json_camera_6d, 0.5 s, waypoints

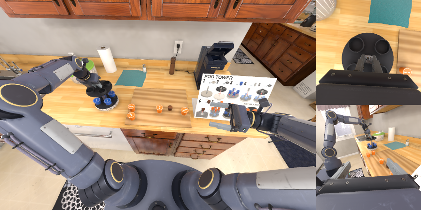R 244 38 467, -93 -14 35, 35 -68 65, 110. L -401 -128 705, 2 27 96, 100 5 -4, 21. Base. Camera 1548, 0 -63 -77
{"right": {"position": [0.244, 0.038, 0.467], "rotation": [-0.144, -0.722, -0.676, 0.351, -0.676, 0.648], "gripper": 0.110}, "left": {"position": [-0.401, -0.128, 0.705], "rotation": [0.058, -0.961, 0.272, 0.998, 0.049, -0.039], "gripper": 0.021}, "base": [0.000, 0.000, 0.000]}

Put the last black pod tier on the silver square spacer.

{"right": {"position": [0.244, 0.038, 0.467], "rotation": [-0.144, -0.721, -0.677, 0.351, -0.677, 0.647], "gripper": 0.110}, "left": {"position": [-0.401, -0.118, 0.717], "rotation": [0.070, -0.959, 0.274, 0.997, 0.059, -0.045], "gripper": 0.017}, "base": [0.000, 0.000, 0.000]}
